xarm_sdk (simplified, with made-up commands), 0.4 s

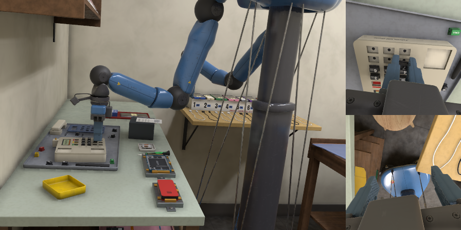R 567 -65 136, 0 0 -100, 0 -100 0, 94. L 141 628 70, 0 0 -100, -88 48 0, 16. Base. Camera -1040 1138 441, 80 -57 -21, -56 -82 8
right.set_servo_cartesian([567.3, -65.5, 135.9, 180.0, 0.0, 0.0])
right.set_gripper_position(850)
left.set_servo_cartesian([141.0, 627.9, 70.4, 180.0, 0.1, -118.4])
left.set_gripper_position(147)
base.move(0.0, 0.0, 0.0)

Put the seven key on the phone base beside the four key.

right.set_servo_cartesian([567.3, -65.6, 135.9, 180.0, 0.0, 0.0])
left.set_servo_cartesian([139.5, 630.6, 69.5, 180.0, -0.1, -111.8])
left.set_gripper_position(112)
base.move(0.0, 0.1, 0.0)
